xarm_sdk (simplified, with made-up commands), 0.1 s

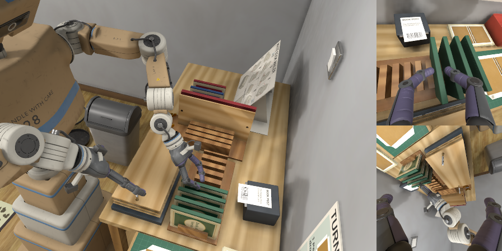R 399 -77 289, 29 55 -78, -88 47 0, 126, tips 0 -97 131, 0 96 132. L 585 66 136, 65 -22 -72, -13 -98 18, 21, tips 0 19 146, 0 -18 146. Base. Camera 680 -473 914, -19 69 -69, 94 32 6
right.set_servo_cartesian([398.7, -76.7, 289.2, -180.0, 38.9, -118.0])
right.set_gripper_position(850)
right.move_thumb(0.0, -96.6, 131.1)
right.move_index(0.0, 96.3, 132.5)
left.set_servo_cartesian([584.8, 66.1, 135.9, 166.2, -41.8, 1.8])
left.set_gripper_position(138)
left.move_thumb(0.0, 18.9, 145.9)
left.move_index(0.0, -18.2, 146.1)
base.move(0.0, 0.0, 0.0)

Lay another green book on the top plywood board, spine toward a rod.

right.set_servo_cartesian([398.7, -76.6, 289.3, -180.0, 38.9, -117.9])
right.move_thumb(0.0, -96.4, 131.2)
right.move_index(0.0, 96.6, 132.7)
left.set_servo_cartesian([595.6, 66.6, 123.2, 166.1, -41.9, 1.8])
left.set_gripper_position(85)
left.move_thumb(0.0, 13.9, 145.9)
left.move_index(0.0, -14.2, 146.1)
